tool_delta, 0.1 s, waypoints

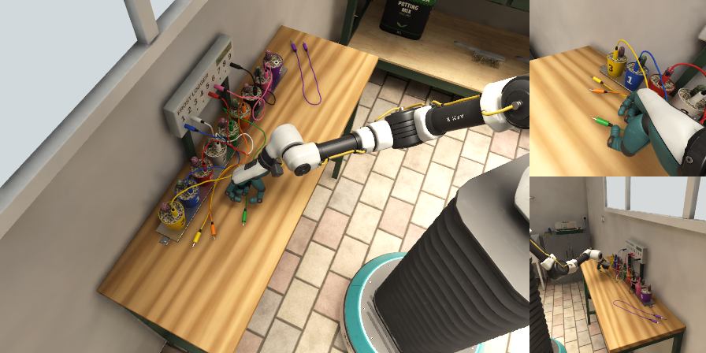R -61 1030 519, -4 90 -44, -100 0 9, 10, tips 18 29 107, 17 65 108, 7 43 74, -10 40 66, -21 39 59. Base. Camera 1064, -1 86 51, 100 1 0

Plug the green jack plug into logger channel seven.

R509500537500500500500t500498500i500500500m500500500r500500500l500500500 B500500500
